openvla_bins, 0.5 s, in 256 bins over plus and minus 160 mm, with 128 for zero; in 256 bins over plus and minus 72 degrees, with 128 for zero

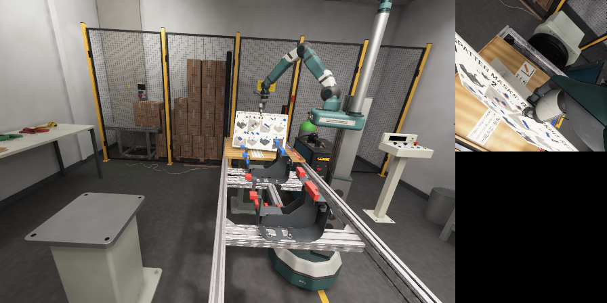R 275 -298 1560, -11 95 -31, 7 31 95, 0, tips 15 41 124, 21 53 125, 4 53 125. Base. Camera 517, 5 -94 -34

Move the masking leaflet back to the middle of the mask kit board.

138 145 86 128 133 129 0 128 128 128 128 128 128 128 128 128 128 128 128
